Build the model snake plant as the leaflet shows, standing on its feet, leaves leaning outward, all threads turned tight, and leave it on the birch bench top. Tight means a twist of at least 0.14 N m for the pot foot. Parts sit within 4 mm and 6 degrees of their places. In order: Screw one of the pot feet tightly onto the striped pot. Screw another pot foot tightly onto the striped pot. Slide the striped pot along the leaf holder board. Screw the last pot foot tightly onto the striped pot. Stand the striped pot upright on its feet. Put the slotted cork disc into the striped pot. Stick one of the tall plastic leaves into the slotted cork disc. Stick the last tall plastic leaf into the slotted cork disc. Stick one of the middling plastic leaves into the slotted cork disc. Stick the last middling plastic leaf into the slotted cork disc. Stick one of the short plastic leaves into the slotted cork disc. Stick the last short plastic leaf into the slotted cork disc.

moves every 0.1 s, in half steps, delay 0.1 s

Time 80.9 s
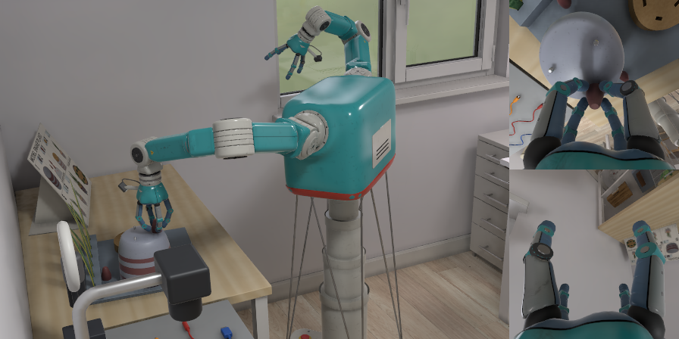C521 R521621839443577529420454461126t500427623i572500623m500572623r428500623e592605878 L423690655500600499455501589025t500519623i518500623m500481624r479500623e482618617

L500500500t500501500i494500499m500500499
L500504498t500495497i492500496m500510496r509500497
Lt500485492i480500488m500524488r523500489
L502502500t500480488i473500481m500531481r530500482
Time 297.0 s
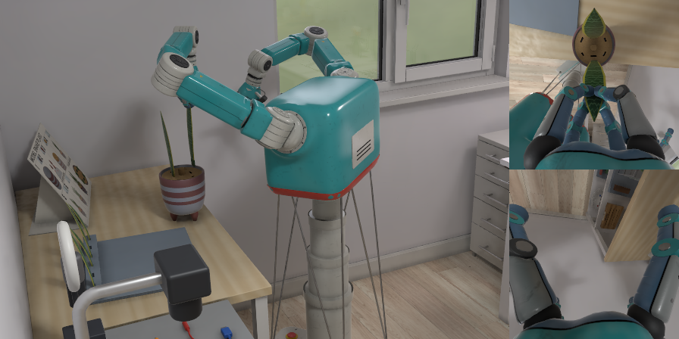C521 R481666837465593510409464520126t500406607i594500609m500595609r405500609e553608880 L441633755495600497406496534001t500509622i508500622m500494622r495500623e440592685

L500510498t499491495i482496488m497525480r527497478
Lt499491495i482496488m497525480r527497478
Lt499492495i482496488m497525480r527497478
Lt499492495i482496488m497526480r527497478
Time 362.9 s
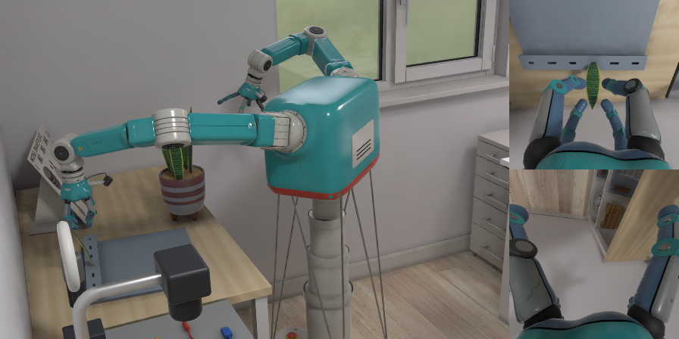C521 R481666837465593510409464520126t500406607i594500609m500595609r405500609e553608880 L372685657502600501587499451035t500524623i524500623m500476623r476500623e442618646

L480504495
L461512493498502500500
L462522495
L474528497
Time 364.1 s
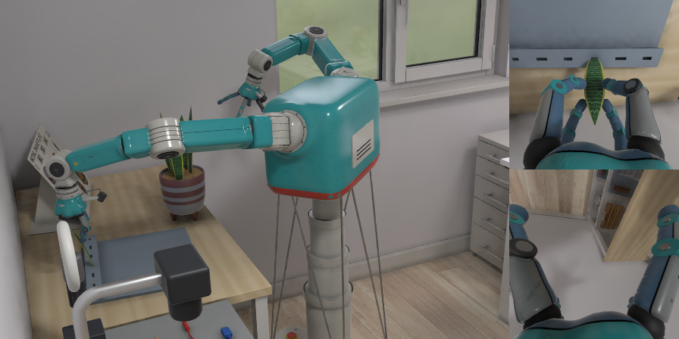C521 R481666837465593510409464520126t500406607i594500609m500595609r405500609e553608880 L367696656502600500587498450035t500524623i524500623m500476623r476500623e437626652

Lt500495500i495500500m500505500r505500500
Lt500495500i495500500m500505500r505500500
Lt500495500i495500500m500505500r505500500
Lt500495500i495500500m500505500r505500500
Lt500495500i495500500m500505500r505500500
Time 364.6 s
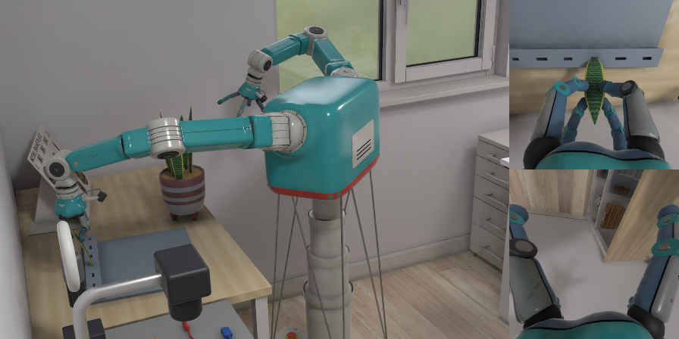C521 R481666837465593510409464520126t500406607i594500609m500595609r405500609e553608880 L367696656502600500587498450023t500518623i518500623m500482623r482500623e437626652

Lt500495500i495500500m500506500r505500500
Lt500501500i494500500m500506500r505500500
Li499500500m500506500r506500500
Li500500499m500506499r506500499
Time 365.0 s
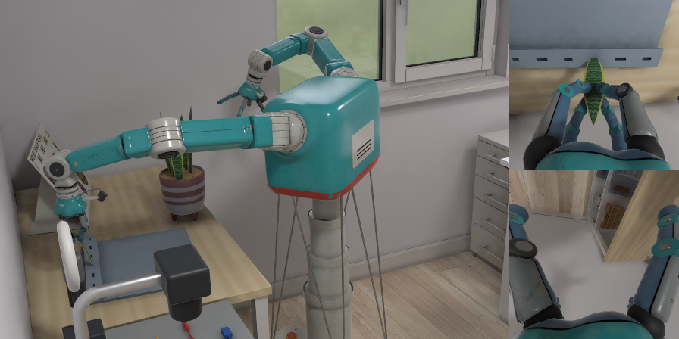C521 R481666837465593510409464520126t500406607i594500609m500595609r405500609e553608880 L367696656502600500587498450014t500515624i514500624m500488624r487500624e437626652

Lm500506500r506500500
Lm500506500r506500500
Lm500506500r505500500
Lt500497499i495500498m500505497r505500497
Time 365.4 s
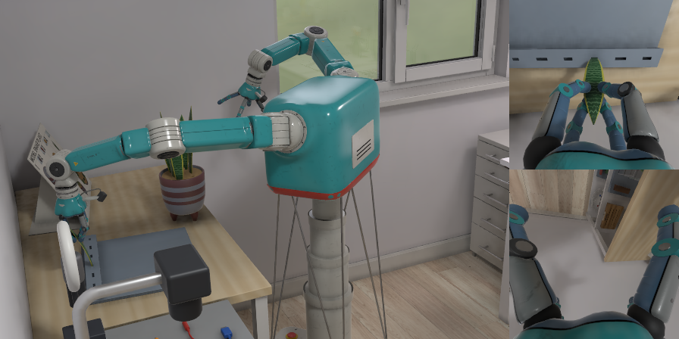C521 R481666837465593510409464520126t500406607i594500609m500595609r405500609e553608880 L367696656502600500587498450011t500517623i516500623m500493625r492500624e437626652

Lt500493497i489500495m500511493r510500493
Lt500493497r511500493
Li489500495r510500494
Lt500496498i488500494m500511493r511500493
Lt500495498i487500494m500513492r512500493
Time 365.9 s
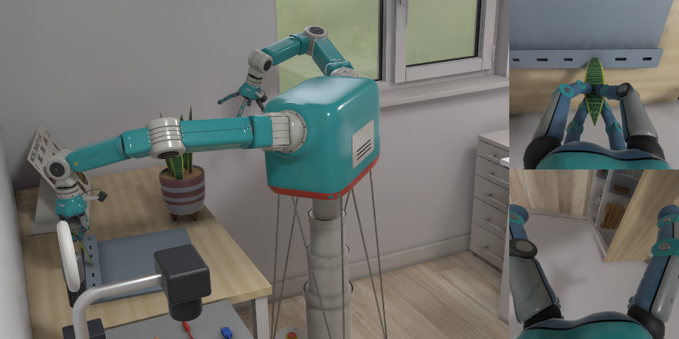C521 R481666837465593510409464520126t500406607i594500609m500595609r405500609e553608880 L367696656503600500587498450004t500511621i513500623m500494623r493500623e437626652

Lt500494497i486500493m500514491r514500492
Li485500492m500515490r515500491
Lt500493497i484500491m500516490r516500490
L502496498t500493496i482500490m500518488r517500489
L506496499t500492496i481500489m500519487r518500488
Lt500492495i481499488m500520486r520500487
Lt500494497i485499491m500517489r516500490
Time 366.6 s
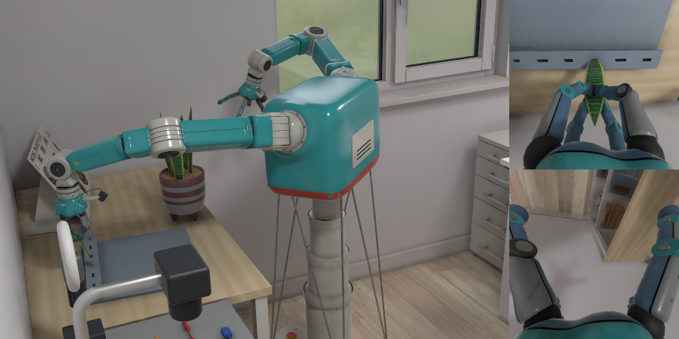C521 R481666837465593510409464520126t500406607i594500609m500595609r405500609e553608880 L368696656502600500587498450003t500511621i512500622m500494623r494500623e437626651

hold
Li485499492
Li485499492
hold
L502496500
L500486500
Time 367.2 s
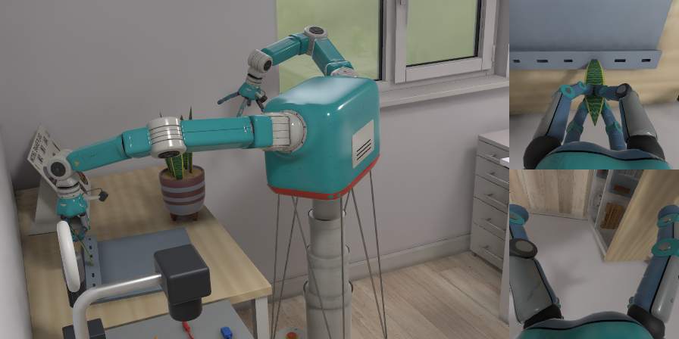C521 R481666837465593510409464520126t500406607i594500609m500595609r405500609e553608880 L368696656503600500587498450003t500511621i512500622m500494623r494500623e437626651

L500472498i485499491m500518488e501480504
L500464498t500495497i485499491e504478502
L500460500i485499491
L500464498i485498491
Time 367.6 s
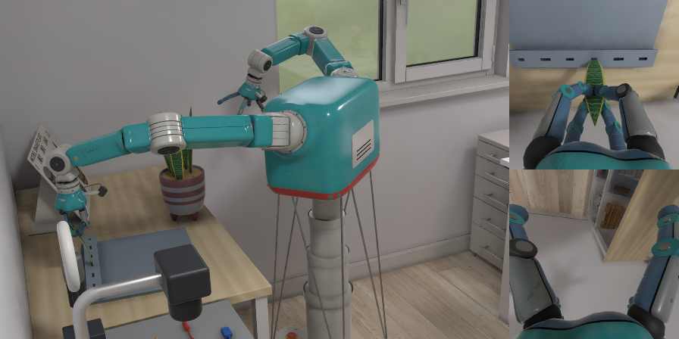C521 R481666837465593510409464520126t500406607i594500609m500595609r405500609e553608880 L368691656502600500587498450003t500511621i512500622m500494623r494500623e438622651

L502470498i487498492m500517489
L502482500i488498493
L502492500i488499493
Li488499493
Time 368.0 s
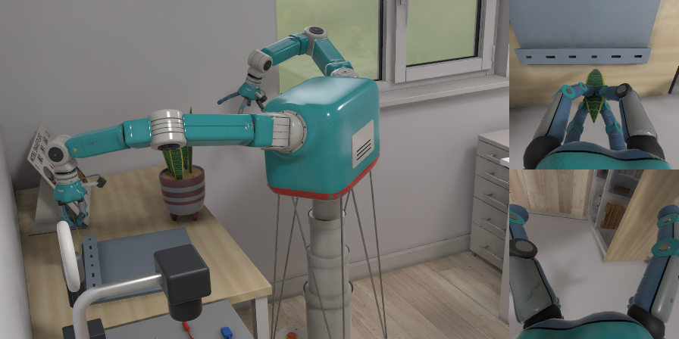C521 R481666837465593510409464520126t500406607i594500609m500595609r405500609e553608880 L368686656502600500587498450003t500510621i510500621m500494623r494500623e438620651

Li488499493
Li488499493
Li488499493
L502494500t500493496i486499491m500519487r519500487
L508474503500506500500t500489494i481499488m500524483r523500483
L517456512500514502500i481499487m500524482r524500483
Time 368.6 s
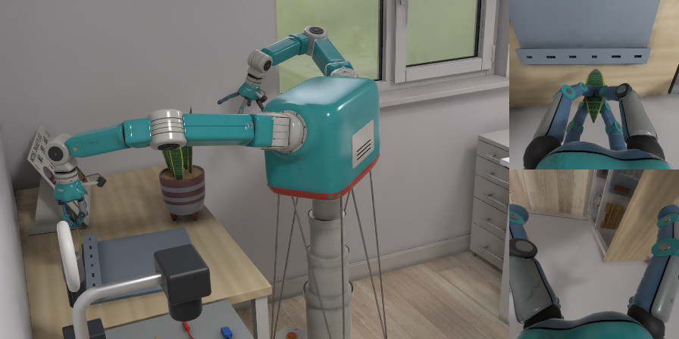C521 R481666837465593510409464520126t500406607i594500609m500595609r405500609e553608880 L368684657502600500586498449002t500510621i509500621m500494623r494500623e439619650

L540458531501534504500i480499487
L562470552501554504500i481499487
L578474565501570504500i481499487m500525481
L588470570501580504500i481499487
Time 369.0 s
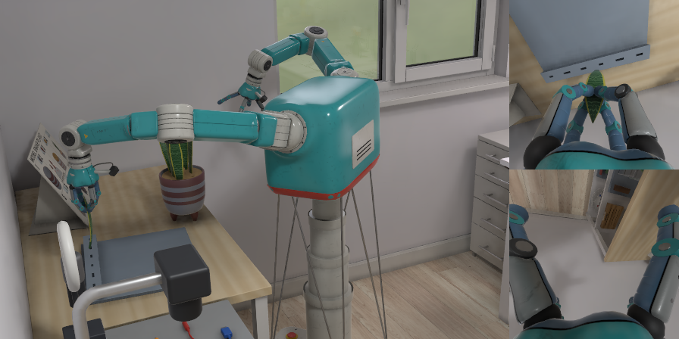C521 R481666837465593510409464520126t500406607i594500609m500595609r405500609e553608880 L380677667499600501561501421001t500509621i509500621m500494623r494500623e448613640

L592466572501586506500t500488493i478499485m500528478r526500480
L594464571501588506500t500486491i475499481m500530474r529500476
L594460567499590506500t500484489i473499478m500532470r531500472
L593458564497592508500i473499479r531500473
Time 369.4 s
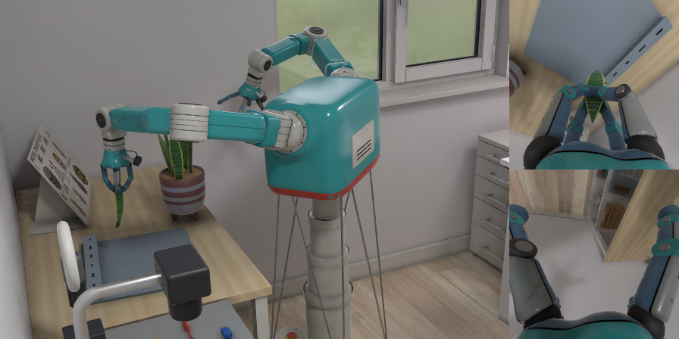C521 R481666837465593510409464520126t500406607i594500609m500595609r405500609e553608880 L400669682495600503499503400000t500509620i509500621m500495623r495500622e457611632

L589458562497594508500t500485490i473499479
L587458560495594507500i473499479
L583458557495594509500i473499479m500532470e510484499
L580460555495592509500
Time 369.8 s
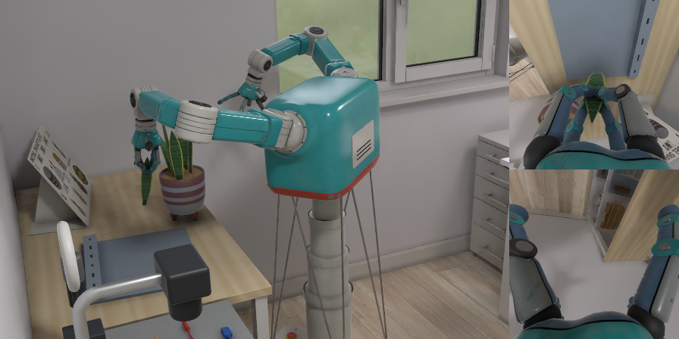C521 R481666837465593510409464520126t500406607i594500609m500595609r405500609e553608880 L419661695490599505433497426000t500508620i509500621m500495623r495500622e461609630

L576462554493592509500t500488492i476499482m500530474r528500477
L572466554491592509500t500492495i482499488m500525480r523500483
L566468555491592511500i482499488
L561470556491592511500i482499488m500526480
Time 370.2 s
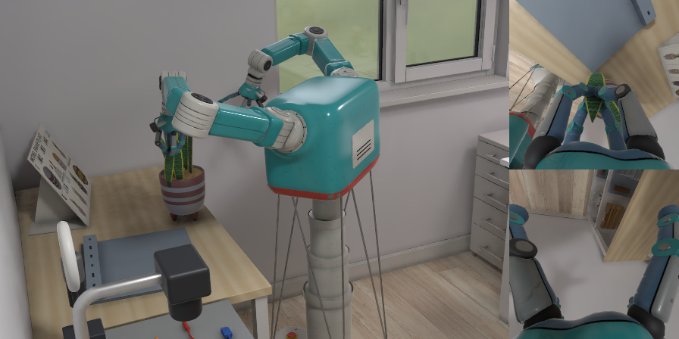C521 R481666837465593510409464520126t500406607i594500609m500595609r405500609e553608880 L434653707486599507402487486001t500509621i509500621m500495623r494500622e459605633

L557476556488592513500i482499488
L551480557488592513500t500490494i480499486m500527477r525500481e476468543
L543486556488588513500i480499486e478468548
L537490555486584512500t500488493i478499484m500530474r527500478e475472551
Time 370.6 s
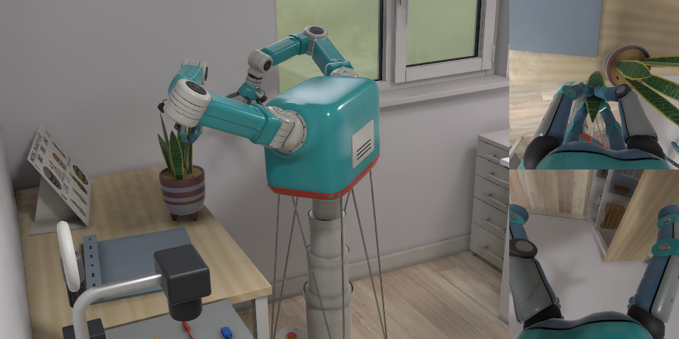C521 R481666837465593510409464520126t500406607i594500609m500595609r405500609e553608880 L446649720482598509418480553001t500509621i509500621m500495623r494500622e453599643

L532496552489578511500t500490494i479499486m500529476r526500480
L524500549489570511500i481499487m500528478r525500482
L518504545489560511500t500492495i482499488m500526479r523500483
L513506542491554509500i482499488
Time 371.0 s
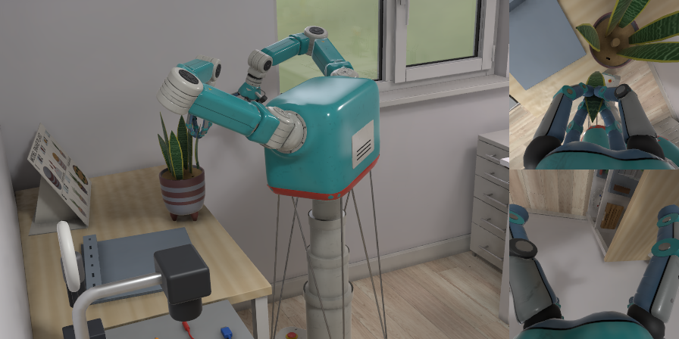C521 R481666837465593510409464520126t500406607i594500609m500595609r405500609e553608880 L451650731479597510459482589001t500509621i509500621m500495623r494500623e448595655

L505510539493544507500i482499488
L496516532495530505500i482499488m500527478
L487518523498516502500i482499488
L484516514i482499488e492502513
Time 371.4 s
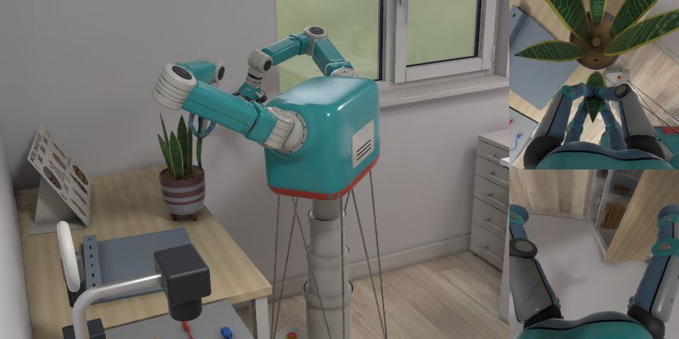C521 R481666837465593510409464520126t500406607i594500609m500595609r405500609e553608880 L450653738478597511483485597001t500509621i509500621m500495623r494500623e443595662

L491510507i482499488
Li482499489
Li483499489
Li483499489
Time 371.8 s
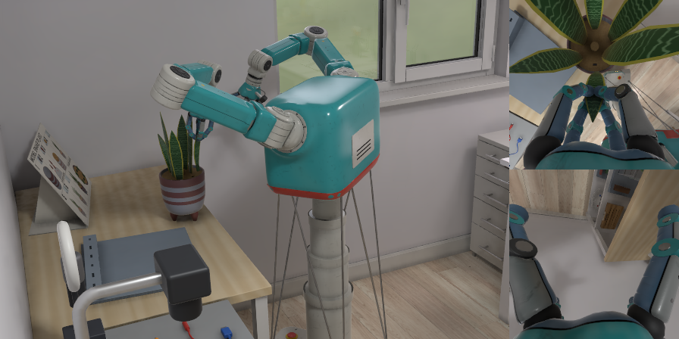C521 R481666837465593510409464520126t500406607i594500609m500595609r405500609e553608880 L449655739479597511483485597001t500509621i509500621m500495623r494500623e443595663

Li482499489
Li483499489
L500498500500500502500i483499489
L494504501499502508500t500492496i483499489m500528477
L489512505500502514500i483499489
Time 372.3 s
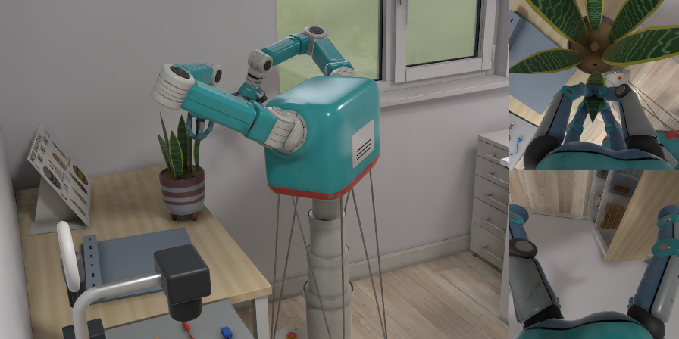C521 R481666837465593510409464520126t500406607i594500609m500595609r405500609e553608880 L448655739476596511484485597001t500509621i509500621m500495623r494500623e443595664

L491516505i483499489
L496514503501500504500t500492495i483499489
L498508500500500502500i483499489
Li483499489
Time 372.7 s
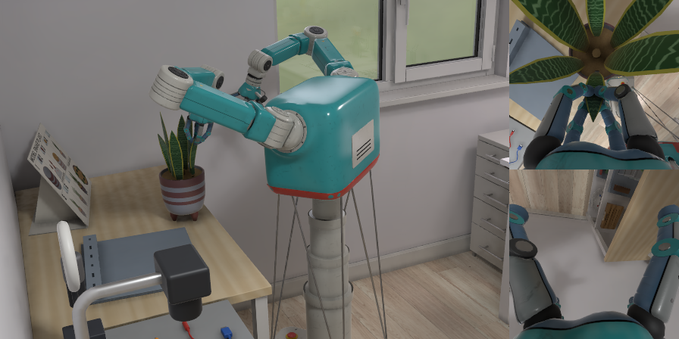C521 R481666837465593510409464520126t500406607i594500609m500595609r405500609e553608880 L446658740471595512485484597001t500509621i509500621m500495623r494500623e442596665

Li483499489m500528476
L500496500i483499489
Li483499489
Li483499489
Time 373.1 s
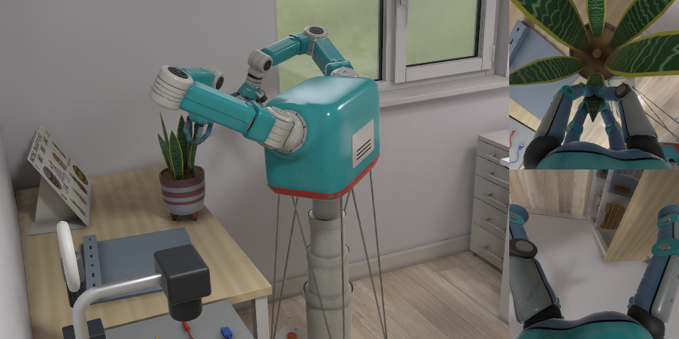C521 R481666837465593510409464520126t500406607i594500609m500595609r405500609e553608880 L446658740471595511485484597001t500509621i509500621m500495623r494500623e442596665

Li483499489
L502500500i483499489
L500504502i483499490
L500506502i483499490
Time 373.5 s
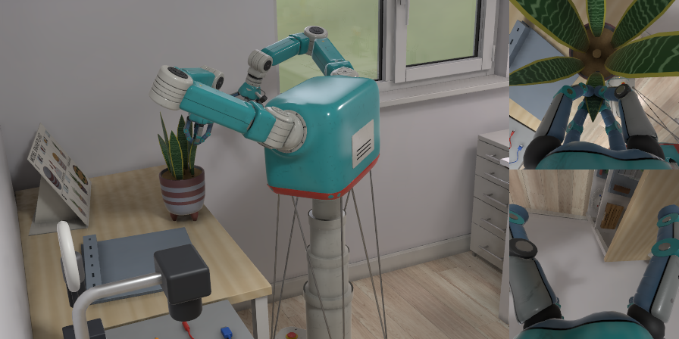C521 R481666837465593510409464520126t500406607i594500609m500595609r405500609e553608880 L446659741471595511485484597001t500509621i509500621m500495623r494500623e441596666

L502508502i483499490
L502508500i483499489m499529475
L502508498
L502510498
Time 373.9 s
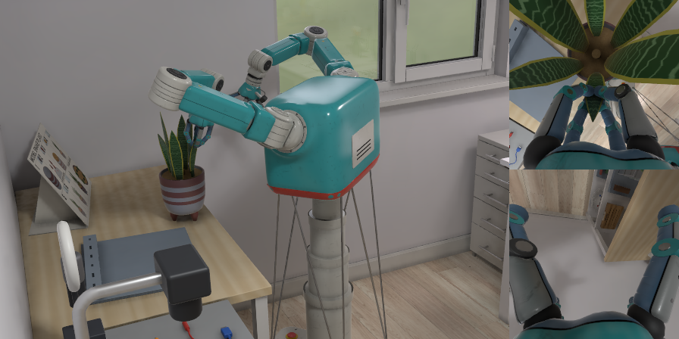C521 R481666837465593510409464520126t500406607i594500609m500595609r405500609e553608880 L446661741471595511485484597001t500509621i509500622m500495623r494500623e441597666

L502510500
L500508500
L500508498
L502510498
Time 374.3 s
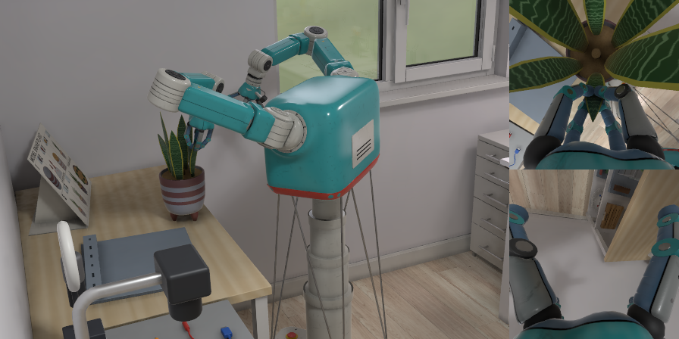C521 R481666837465593510409464520126t500406607i594500609m500595609r405500609e553608880 L446664741471595511485484598001t500509621i509500622m500495623r494500623e440598667

L502510500
L502508500
L502508498
L500508498
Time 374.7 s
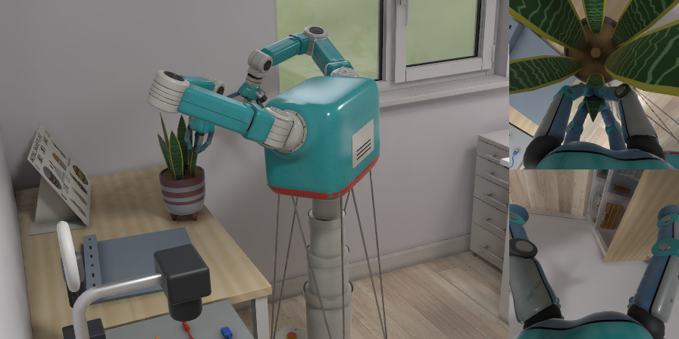C521 R481666837465593510409464520126t500406607i594500609m500595609r405500609e553608880 L446666741471595511485484597001t500509621i509500622m500495623r494500623e439599667

L500496500i482499488m499530472r525500481
L500496500t500491495i481499487m499532471r526500480
Li481499487m499531471
Li481499487m499531471
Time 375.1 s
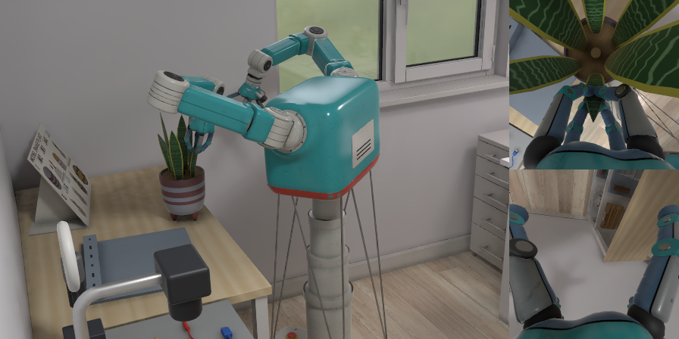C521 R481666837465593510409464520126t500406607i594500609m500595609r405500609e553608880 L446666741471595511485484597001t500509621i509500622m500495622r494500622e439600667

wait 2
Lt500493496i484499490m499527478r522500485
Lt500497499i494500497m500512493r509500495
Lt500501500i501500500m500499500r499500500
Lt500502500i502500500m500498500r498500500
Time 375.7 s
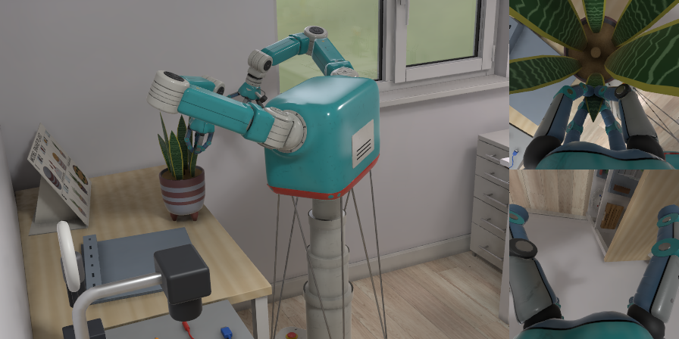C521 R481666837465593510409464520126t500406607i594500609m500595609r405500609e553608880 L446666741471595511485484597003t500510621i509500622m500494623r494500623e439599667

Lt500503500i503500500m500498500r497500500
Lt500504500i504500500m500497499r497500499
Lt500514501i513500501m500483499r486500500
Lt500516501i516500501m500478499r482500500
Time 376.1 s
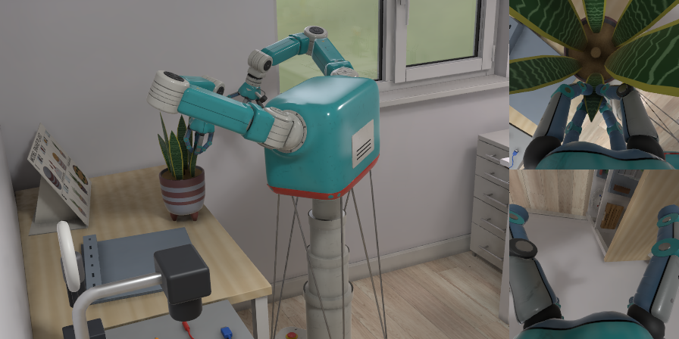C521 R481666837465593510409464520126t500406607i594500609m500595609r405500609e553608880 L446666741471595511485484597010t500514621i513500622m500490623r490500623e439600667

Lt500511501i512500500m500483500
Lt500504501i507500501m500492501
hold
hold
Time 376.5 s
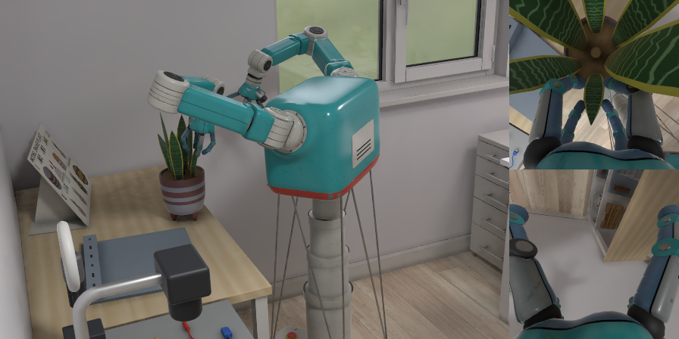C521 R481666837465593510409464520126t500406607i594500609m500595609r405500609e553608880 L446666741471595511485484597042t500527623i527500623m500472623r474500623e439600667

L502494498
L506476497
L513452494
L517430490502498500500
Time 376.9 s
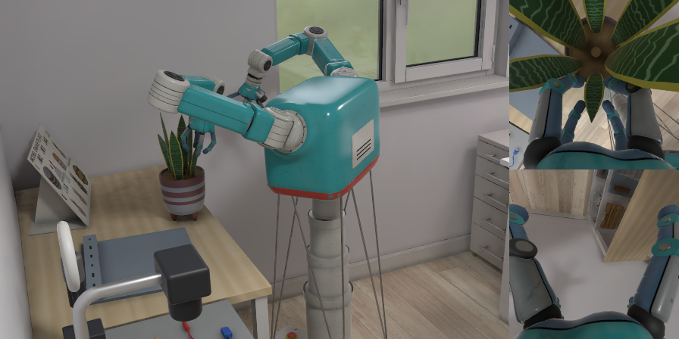C521 R481666837465593510409464520126t500406607i594500609m500595609r405500609e553608880 L447663741471595511485484597042t500527623i528500624m500472623r473500623e441597666

L518420484502492500500
L510434457508464499500
L499456429519434496500e542494423
L487472416525420495500e548508409
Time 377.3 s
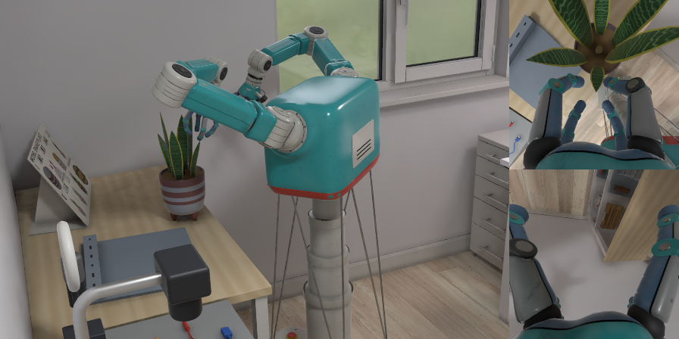C521 R481666837465593510409464520126t500406607i594500609m500595609r405500609e553608880 L449649734470595511466479592042t500527623i528500624m500472623r473500623e448594655

L476480418525416497500
L467486427527414497500
L460488434527414497500
L455490440526416499500
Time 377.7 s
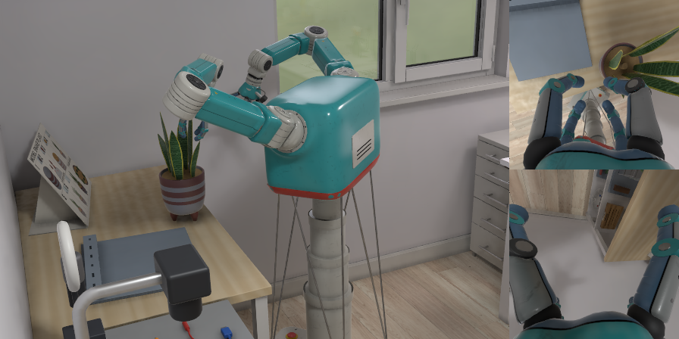C521 R481666837465593510409464520126t500406607i594500609m500595609r405500609e553608880 L443645717466594509419466548042t500527623i528500624m500472623r473500623e457599638

L453490446528418500500
L454490452526424499500
L457492458524432501500
L460494465524438503500
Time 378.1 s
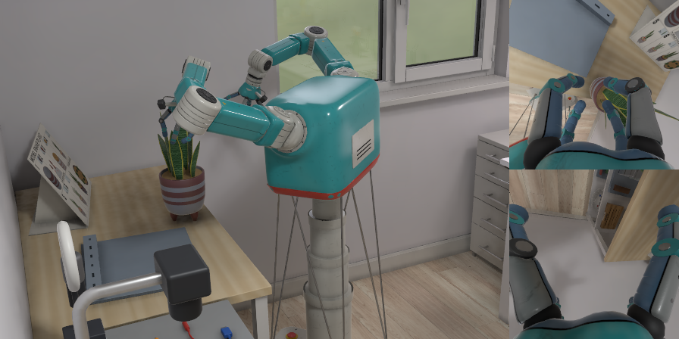C521 R481666837465593510409464520126t500406607i594500609m500595609r405500609e553608880 L432643705462592506408463487042t500527623i528500624m500472623r473500623e462605630

L466494467522444503500
L470492470518454502500
L474492470516462502500
L478492469510476501500
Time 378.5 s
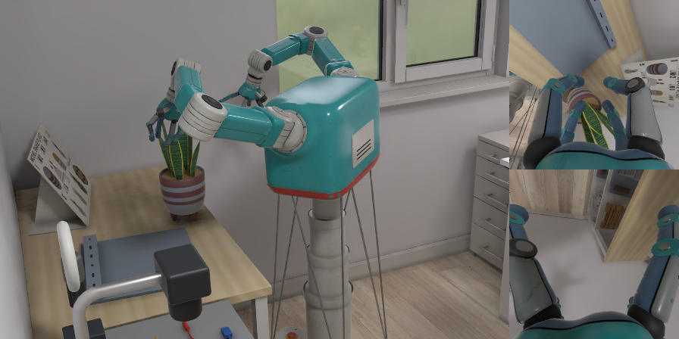C521 R481666837465593510409464520126t500406607i594500609m500595609r405500609e553608880 L424642698459591504422467447042t500527623i528500624m500472623r473500623e465607627

L484492468504490501500
L491494479
hold
hold
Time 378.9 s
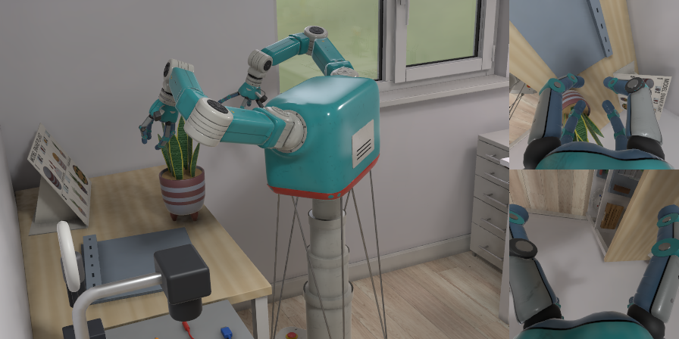C521 R481666837465593510409464520126t500406607i594500609m500595609r405500609e553608880 L421641693458591504427469440042t500527623i528500624m500472623r473500623e468609624

hold
hold
hold
hold
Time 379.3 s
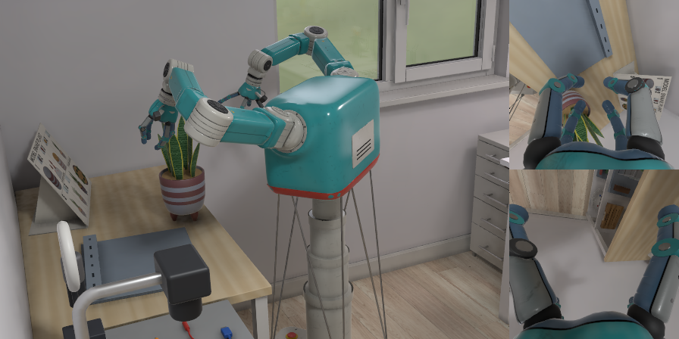C521 R481666837465593510409464520126t500406607i594500609m500595609r405500609e553608880 L421641693458591504426468440042t500527623i528500624m500472623r473500623e468609625

hold
hold
hold
hold
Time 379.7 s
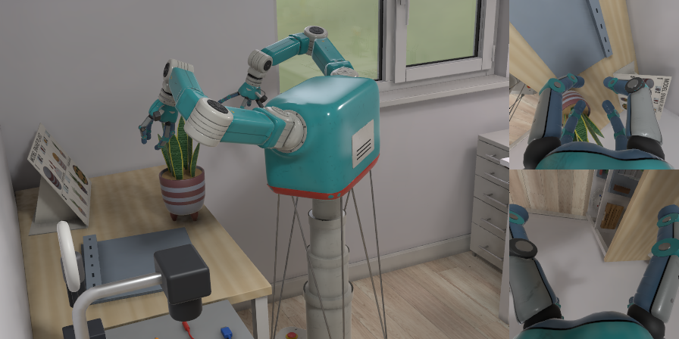C521 R481666837465593510409464520126t500406607i594500609m500595609r405500609e553608880 L421641693458591504426468440042t500527623i528500624m500472623r473500623e468609625

hold
hold
hold
hold
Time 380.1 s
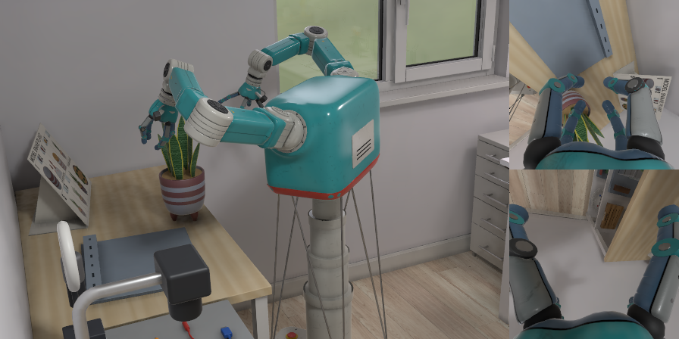C521 R481666837465593510409464520126t500406607i594500609m500595609r405500609e553608880 L421641693458591504426468440042t500527623i528500624m500472623r473500623e468609625

done
